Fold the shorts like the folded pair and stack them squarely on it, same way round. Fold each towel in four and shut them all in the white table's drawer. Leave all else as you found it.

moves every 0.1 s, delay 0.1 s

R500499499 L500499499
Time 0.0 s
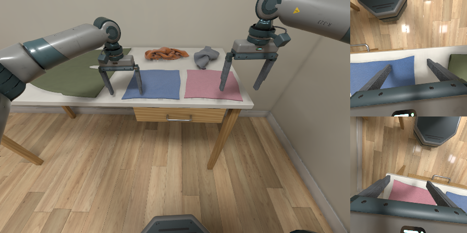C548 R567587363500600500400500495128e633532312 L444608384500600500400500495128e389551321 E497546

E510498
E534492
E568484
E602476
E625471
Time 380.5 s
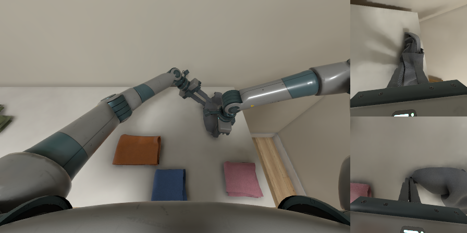C556 R557670331501600500513500599003e629560318 L553663381578561485560421489035e446608326 E500555

hold
hold
L499499499
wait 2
L500495499
L501490498
L501486499
L501485498e501490505
L500486499
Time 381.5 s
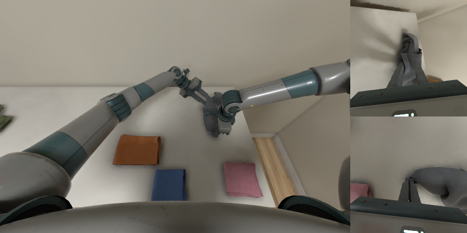C556 R557670331501600500513500599003e629560318 L553660381578561486560421489035e446607327 E500555

L501487498
L500491499
L500494499
hold
hold
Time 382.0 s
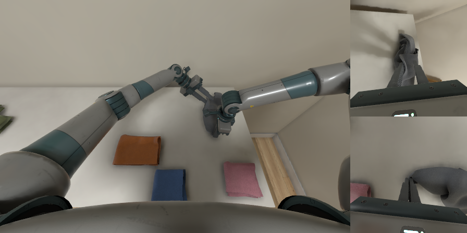C556 R557671331501600500513500599003e628561318 L554658381578561485560421489035e445605327 E500555

hold
L500501499
L501503500
L502505501
L502504502
L503504502
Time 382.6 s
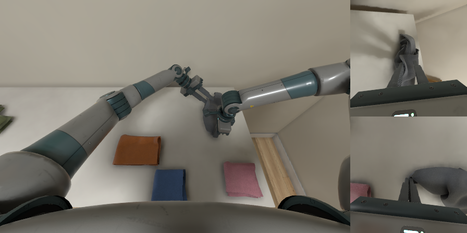C556 R557671331501600500513500599003e628561318 L555659382578561485560421489035e447606327 E500555

L503503503
L502502504
L502502505
L502501506
L502501505
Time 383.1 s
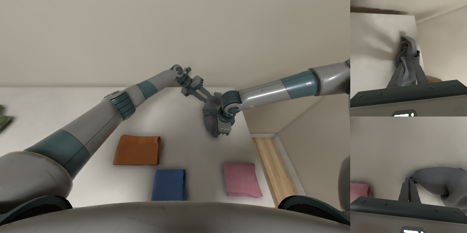C556 R557671331501600500513500599003e628561318 L556661384578561485560421489035e451605327 E500555

L501499504
hold
hold
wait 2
L500499500
L501500501
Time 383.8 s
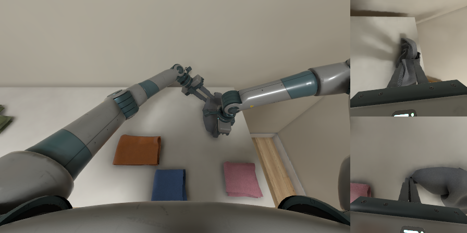C556 R557671331501600500513500599003e628561318 L556661385578561485560421489035e454604327 E500555

L502500502
L502500502
hold
hold
hold
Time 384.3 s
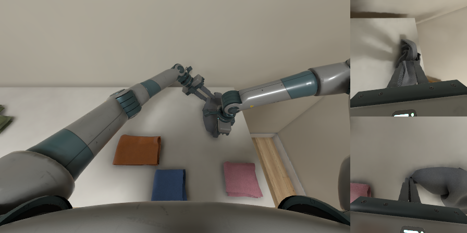C556 R557671331501600500513500599003e628561318 L557661386578561485560421489035e456603328 E500555

hold
L498500499500500501465
L496502499
L495503500
L495503499
L496502499
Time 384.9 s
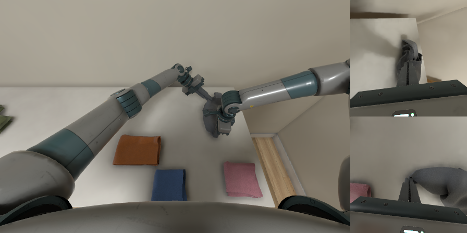C556 R557671331501600500513500599003e628561318 L556662387577562485561422489003e457603328 E500555

hold
hold
hold
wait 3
R497489499 L497488499501500502500
R495478498 L495477499501500504500
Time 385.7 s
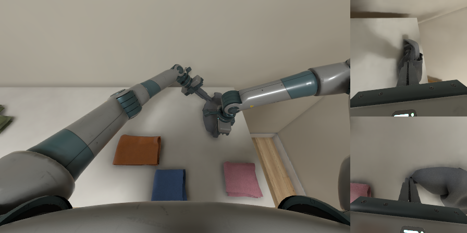C556 R556670331501600500513500599003e628560318 L556663387577562485561422489003e456603328 E500555

R493468498500499500500 L493468499502500506500
R493464497e501477500 L491465499501499507500e492488508
R497463497e504475497 L488465499501495507500e475478511
R502463497500499500500e507474494 L483465499501490508500
R506464498 L478466498501486508500
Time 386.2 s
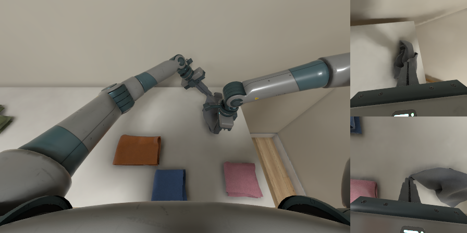C556 R555657330500600500512500599003e630552317 L552649387571570490569428490003e446596331 E500555

R506464499500498500500 L476466496500484508500
R507464500 L476466496500483507500
R507464499 L476466496499483507500
R506464500500499500500 L476466495499483508500
R505464500 L475467493498483508500
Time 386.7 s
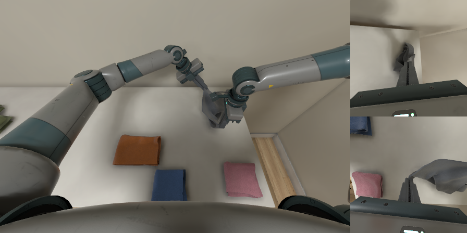C556 R558642331500600500510500599003e635543312 L543636386563577506577436507003e429585334 E500555

R505465499500499500500e505478490 L475466491498483508500
R504465499 L475467490498483508500
R504465499500498500500 L475467489498483508500
R503465499 L475467488497483508500
R504465500 L474467487497483508500
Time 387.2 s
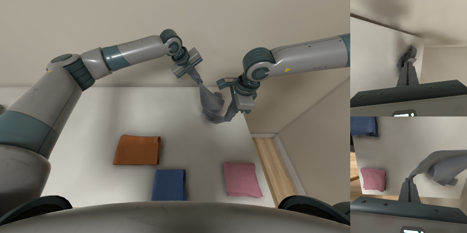C556 R560628331499600500508500600003e638534307 L533622383551584518579446528003e421572336 E500555

R503465499500499499500 L475467485496483507500
R503465500500499499500 L475467484496483507500
R502465500e502482492 L476467484496482507500e495467501
R502465501500498500500e502482491 L476467483495483507500e498466501
R503464502 L478467482495483507500
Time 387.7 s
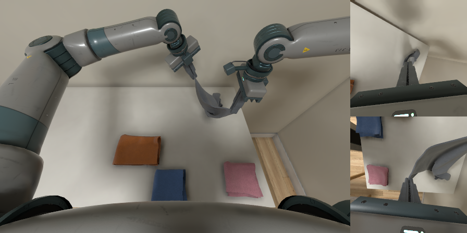C556 R562614331500600500507500600003e640527303 L524609377537589525574455550003e417559336 E500555

R503464502 L478467482495483507500
R503465503500499500500 L479467482495483506500
R503465504500499500500 L480467482494483506500
R503465505 L481467482493483506500
R503464506500498500500e498484494 L482467481493483506500
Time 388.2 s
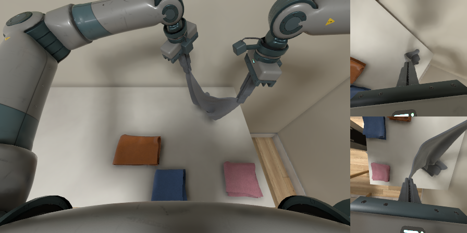C556 R564600333499600500505500600003e641521299 L515596370523594525563466569003e417547336 E500555

R503464506 L483466481494483505500
R502464507 L484466481494483505500
R502464508500499499500 L484466480493482504500
R501464508 L485466480492482504500
R501463509500498500500 L486466480492482504500
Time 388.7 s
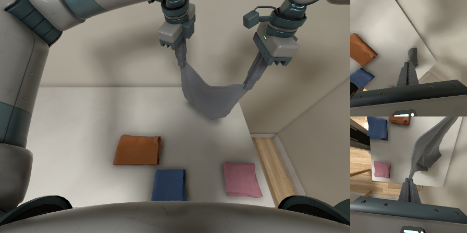C556 R565585337500600500504500600003e640515297 L509583362511597521546477586003e419535335 E500555

R501464509 L487466480492483504500
R500463509500498500500e492485499 L488466479493483503500e506471494
R500463510 L489466478493483503500e503463490
R500463510 L489466478492483502500e502461488
R499463510501499500500 L489465478492483502500e501460486
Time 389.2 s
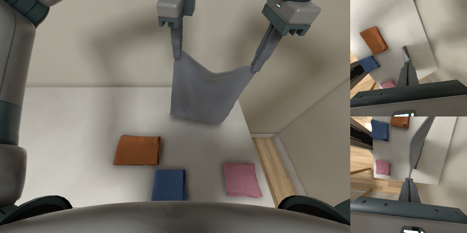C556 R566570341499600499502501600003e637509296 L505569354503599512524488596003e421522332 E500555

R499464511501498500500 L490466479492483501500e501459484
R498463511 L492465479492483501500e501464485
R498465511 L494467479492484501500e502471487
R498475507 L495476484494488500500
R498486504
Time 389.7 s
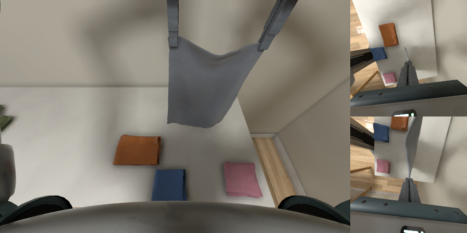C556 R566556346499600500500500600003e634504296 L502556346500600501502499600003e421508326 E500555

hold
hold
hold
R499499498500499500500
hold
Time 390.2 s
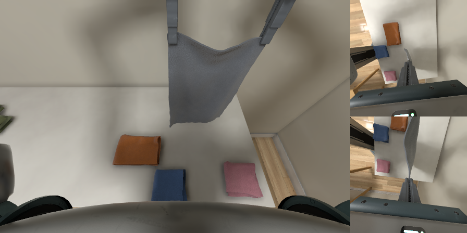C556 R566555346499600500500500600003e633503296 L502555346500600500500500600003e421507326 E500555

hold
L499499499
L499499499500499500500
hold
hold
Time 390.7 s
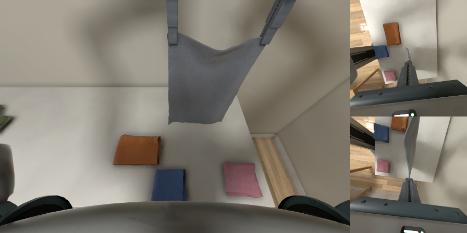C556 R566555346499600500499500600003e633503296 L502555346500600500500500600003e421507326 E500555

hold
hold
hold
hold
hold
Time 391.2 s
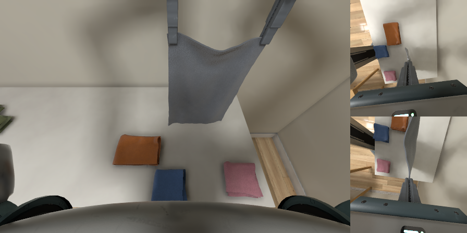C556 R566555346499600500499500600003e633503296 L502555346500600500499500600003e421507326 E500555

hold
hold
hold
hold
hold
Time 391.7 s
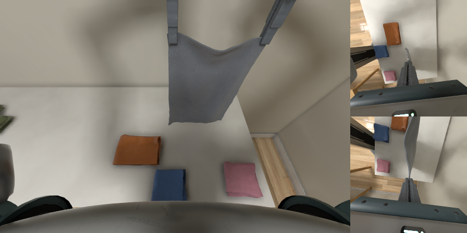C556 R566555346499600500499500600003e633503296 L502555346500600500499500600003e421507326 E500555

hold
hold
hold
hold
hold
hold
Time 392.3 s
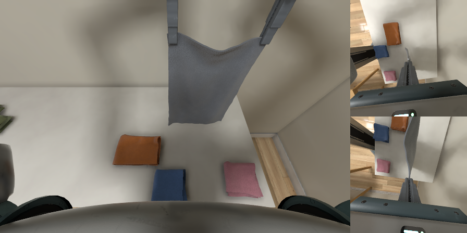C556 R566555346499600500499500600003e633503296 L502555346500600500499500600003e421507326 E500555

hold
hold
hold
hold
hold
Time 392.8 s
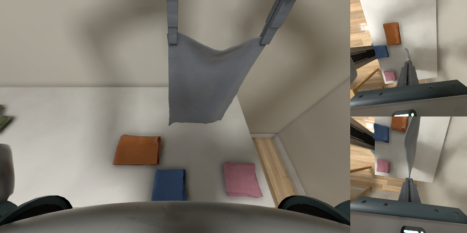C556 R566555346499600500499500600003e633503296 L502555346500600500499500600003e421507326 E500555

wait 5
R499499496 L498500496
R500499493 L497500493
R501499487 L497502487
R501499481 L497502481
R501500474 L497503474
